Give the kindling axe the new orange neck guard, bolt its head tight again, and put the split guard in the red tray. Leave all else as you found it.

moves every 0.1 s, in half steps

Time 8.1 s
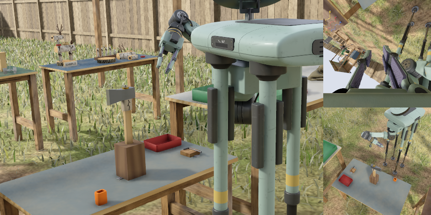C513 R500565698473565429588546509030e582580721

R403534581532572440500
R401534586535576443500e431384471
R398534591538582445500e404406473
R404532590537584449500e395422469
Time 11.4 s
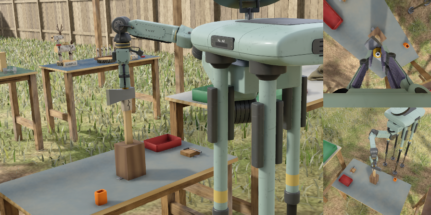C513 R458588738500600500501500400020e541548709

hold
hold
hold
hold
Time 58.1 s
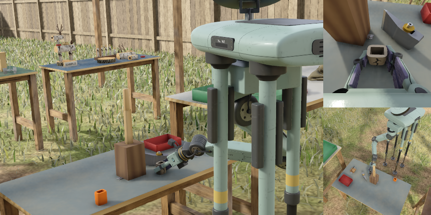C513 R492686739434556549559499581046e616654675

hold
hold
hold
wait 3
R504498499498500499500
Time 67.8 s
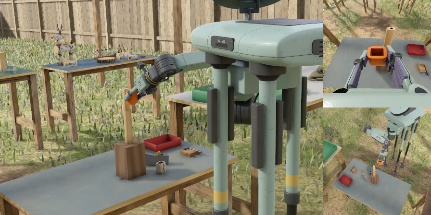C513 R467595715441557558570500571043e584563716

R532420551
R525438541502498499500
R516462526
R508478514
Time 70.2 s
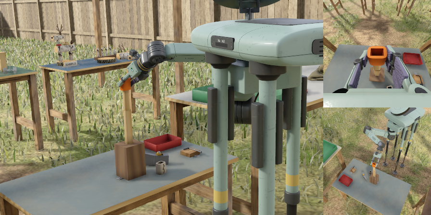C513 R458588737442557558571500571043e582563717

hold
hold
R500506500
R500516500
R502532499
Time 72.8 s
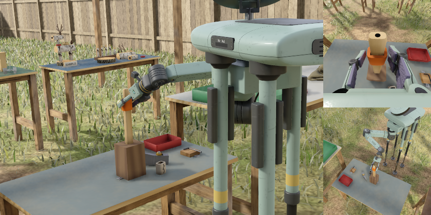C513 R458610737442557558571500571059e582576720

R512492490e511488495
R525482478e522480489
R537476470500496500500
R552492472500490500500
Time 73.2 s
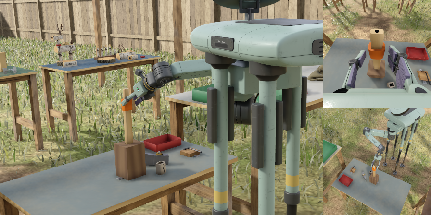C513 R464607732441557557569500572059e587573718

R564518485500484500500
R569550500498478501500
R567570513498472501500
R566588524500468500500e609562446
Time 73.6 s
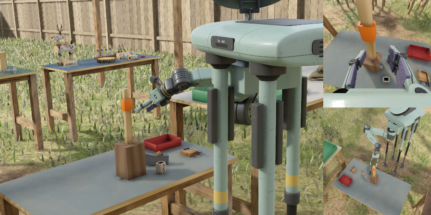C513 R478617732432557546556500583059e607582711

R563594535500466500500e597540441
R560600545500462500500e571506445
R551596549498464501500e539466463
R541580544500470500500e507442483
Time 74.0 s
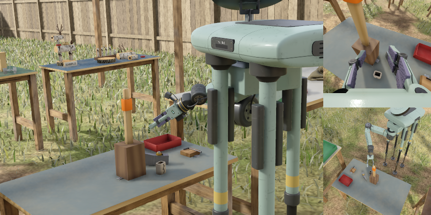C513 R488635740423557530536501593059e622585701

R530556537501478502500e495458497
R525548534502482499500e506532500
R524550537502482499500e520606496
R523564543500476500500
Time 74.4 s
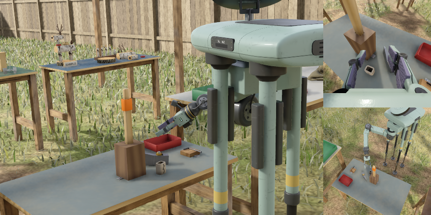C513 R494648748419556517521500598059e623590700

R525578555500470500500
R524588564500466500500
R518586568501466502500
R512572561502472501500
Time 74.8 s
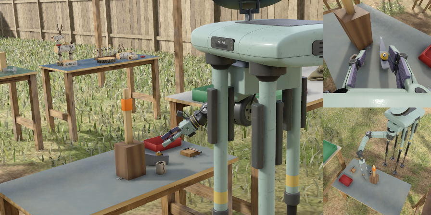C513 R499665762416555498498501600059e618620701

R509558552502478499500
R506536534502488499500
R503520522502494499500
hold
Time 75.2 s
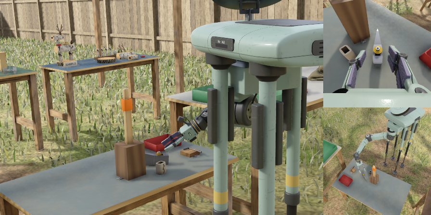C513 R500672767417554491490501599059e609627705

R499502504
hold
hold
hold
R498504499
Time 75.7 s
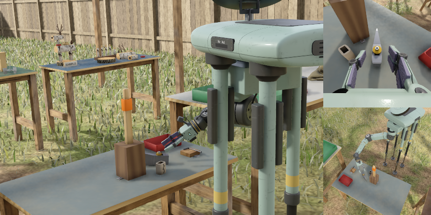C513 R499672768417555491490500599059e608627705

R493510498
R482522497499498498500
R472534498499498498496
R463540496
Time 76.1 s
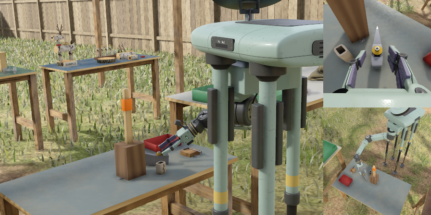C513 R496676768417555490489500599058e605628706

R461540495500500500494
R463536495
R468530497
R477520499
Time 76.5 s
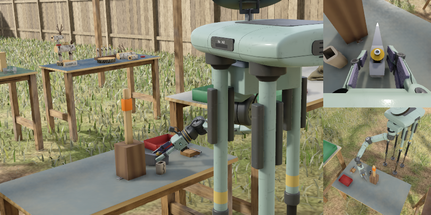C513 R489683767417555490488500599053e599632707

R487512500
R496504499
hold
hold
R500500500500502500460
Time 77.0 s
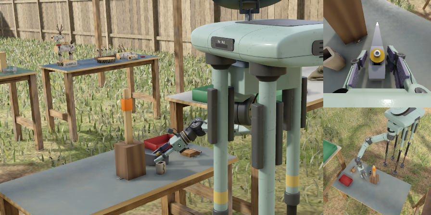C513 R487685767417555490489500599053e598633708

R500500500500502500460
R500500500500500500460
R500500500500498500460
R500500500500500500462
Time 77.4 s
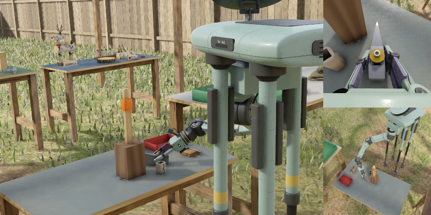C513 R487685767417555491489500599034e598633708

hold
hold
hold
hold
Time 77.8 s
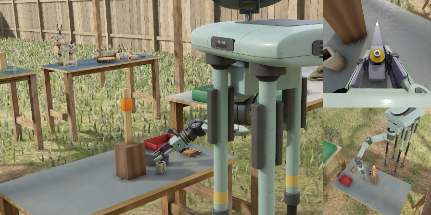C513 R487685767417555491489500599031e598633708

hold
R500492500
R500480500
R502454499500498500500
R506426498501494502500
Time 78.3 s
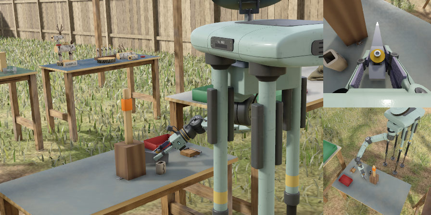C513 R487680766418556490488501599031e599631708

R514400492502488501500
R521390485502482499500
R526386482502476499500
R530384481500472500500
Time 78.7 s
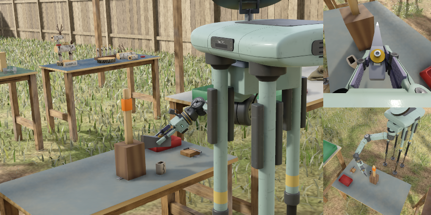C513 R491662764420557482477500597031e603620711

R529388479500470500500
R527386477501470498500
R520386477501472498500e491434517
R512384478500474500500e484438517
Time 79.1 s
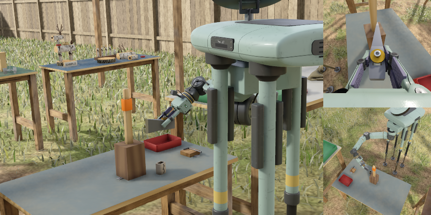C513 R496637759428560465456500590031e602608714

R501386475500476500500e478442517
R492384473500476500500e472442517
R483386472500478500500e466440519
R475386474500480500500e462440514
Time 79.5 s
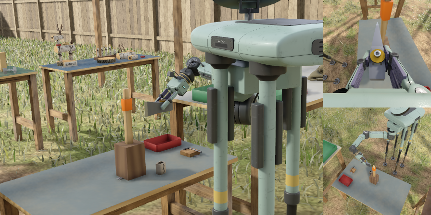C513 R495618754435561455443500582031e597596717

R465392473500484500500e453442516
R458394473500486500500e450444513
R454398472500486500500e445444511
R455404474500488500500e440448510
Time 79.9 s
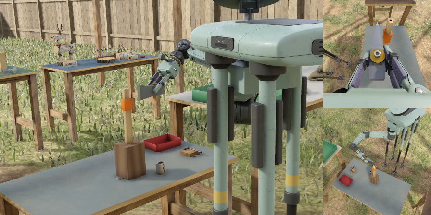C513 R486595748441562447433500575031e586584720

R460412477500490500500e445454506
R469430480501492502500e459464502
R479454487501494502500e471478500
R490474495e482490501
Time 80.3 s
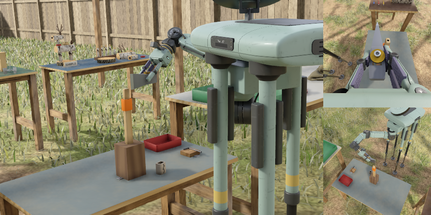C513 R480584744445562445429500571031e577576721

R498486499e494494500
Re498496501
hold
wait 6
R502492499498500501500
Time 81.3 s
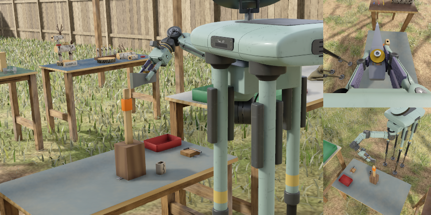C513 R479583744445562445429500571031e576576721

hold
hold
hold
R497494497
R488494493499500502500
